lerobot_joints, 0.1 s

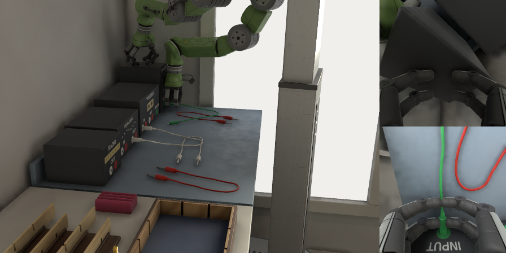R joints 12 -14 32 67 150 99 40, 426 -266 14, 3 0 -100, -14 99 0, 0, tips 18 -7 128, 18 3 128, -18 10 129, -18 -11 128. L joints -42 36 22 37 155 88 63, 562 -242 195, 25 -24 -94, 69 73 0, 26, tips 18 21 130, 18 -21 130, -18 -23 130, -18 22 130. Torso joints 816. Base. Camera -243 1493 546, 30 -90 -31, -95 -32 1
{"right_j1.pos": 11.5, "right_j2.pos": -14.4, "right_j3.pos": 32.3, "right_j4.pos": 66.6, "right_j5.pos": 150.0, "right_j6.pos": 99.4, "right_j7.pos": 39.9, "right_grip.pos": 0, "right_thumb_x.pos": 18.3, "right_thumb_y.pos": -6.5, "right_thumb_z.pos": 128.2, "right_index_x.pos": 18.4, "right_index_y.pos": 3.4, "right_index_z.pos": 128.1, "right_middle_x.pos": -18.4, "right_middle_y.pos": 10.2, "right_middle_z.pos": 128.6, "right_ring_x.pos": -18.4, "right_ring_y.pos": -10.6, "right_ring_z.pos": 128.4, "left_j1.pos": -42.2, "left_j2.pos": 35.5, "left_j3.pos": 21.8, "left_j4.pos": 36.7, "left_j5.pos": 154.7, "left_j6.pos": 88.1, "left_j7.pos": 62.9, "left_grip.pos": 21, "left_thumb_x.pos": 18.5, "left_thumb_y.pos": 21.0, "left_thumb_z.pos": 130.1, "left_index_x.pos": 18.4, "left_index_y.pos": -21.1, "left_index_z.pos": 129.9, "left_middle_x.pos": -18.4, "left_middle_y.pos": -22.7, "left_middle_z.pos": 130.3, "left_ring_x.pos": -18.4, "left_ring_y.pos": 22.3, "left_ring_z.pos": 130.3, "t1.pos": 816.5, "forward.pos": 0.0, "left.pos": 0.0, "turn_left.pos": 0.0}

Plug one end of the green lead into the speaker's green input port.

{"right_j1.pos": 11.6, "right_j2.pos": -14.4, "right_j3.pos": 32.3, "right_j4.pos": 66.5, "right_j5.pos": 150.0, "right_j6.pos": 99.4, "right_j7.pos": 39.8, "right_grip.pos": 16, "right_thumb_x.pos": 18.3, "right_thumb_y.pos": -21.5, "right_thumb_z.pos": 131.2, "right_index_x.pos": 18.4, "right_index_y.pos": 21.4, "right_index_z.pos": 130.2, "right_middle_x.pos": -18.4, "right_middle_y.pos": 21.3, "right_middle_z.pos": 130.6, "right_ring_x.pos": -18.4, "right_ring_y.pos": -20.6, "right_ring_z.pos": 130.4, "left_j1.pos": -42.1, "left_j2.pos": 34.4, "left_j3.pos": 21.9, "left_j4.pos": 37.4, "left_j5.pos": 154.9, "left_j6.pos": 87.6, "left_j7.pos": 63.0, "left_grip.pos": 36, "left_thumb_x.pos": 18.5, "left_thumb_y.pos": 29.0, "left_thumb_z.pos": 133.1, "left_index_x.pos": 18.4, "left_index_y.pos": -32.1, "left_index_z.pos": 133.9, "left_middle_x.pos": -18.4, "left_middle_y.pos": -23.8, "left_middle_z.pos": 130.2, "left_ring_x.pos": -18.4, "left_ring_y.pos": 23.5, "left_ring_z.pos": 130.2, "t1.pos": 815.9, "forward.pos": 0.0, "left.pos": 0.0, "turn_left.pos": 0.0}
